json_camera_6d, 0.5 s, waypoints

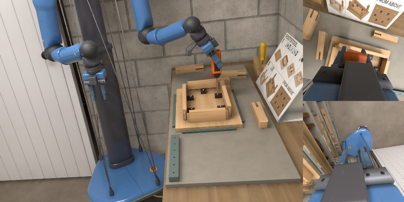R -234 -19 1429, 13 89 44, -99 9 13, 40. L 315 -178 1473, 61 71 36, 0 45 -89, 46. Base. Camera 753, -13 -89 -44
{"right": {"position": [-0.234, -0.019, 1.429], "rotation": [-0.075, 0.452, -0.889, -0.988, 0.087, 0.127], "gripper": 0.040}, "left": {"position": [0.315, -0.178, 1.473], "rotation": [0.791, -0.548, -0.270, 0.003, 0.446, -0.895], "gripper": 0.046}, "base": [0.000, 0.000, 0.000]}

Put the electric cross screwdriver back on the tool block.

{"right": {"position": [-0.234, -0.019, 1.430], "rotation": [-0.075, 0.452, -0.889, -0.988, 0.087, 0.127], "gripper": 0.040}, "left": {"position": [0.314, -0.190, 1.468], "rotation": [0.791, -0.549, -0.270, 0.004, 0.445, -0.895], "gripper": 0.036}, "base": [0.000, 0.000, 0.000]}
